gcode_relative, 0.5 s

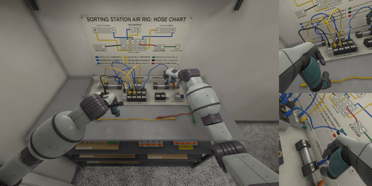R 851 -247 94, 46 -9 -88, 71 63 31, 32, tips 21 33 153, 33 83 154, 9 88 154. L 527 133 117, 11 -24 -96, -97 -25 -5, 13, tips 24 -34 134, 26 -79 135, 9 -54 93. Base. Head 0 45. Camera 117 0 665, 71 0 -71, 0 -100 0

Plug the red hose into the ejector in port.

T1 G91 G1 X-13.0 Y15.4 Z40.4 A0.5 B0.4 C15.2 S29.2
T1 M100 (thumb) 0.1 1.1 0.1
T1 M100 (middle) 0.2 -1.2 -0.4
T2 G91 G1 X0.0 Y0.0 Z0.0 A0.0 B0.0 C0.0 S10.4
T2 M100 (thumb) 0.0 -1.1 -0.6
T2 M100 (index) 0.2 1.0 -0.4
T2 M100 (middle) -1.0 0.5 -0.1
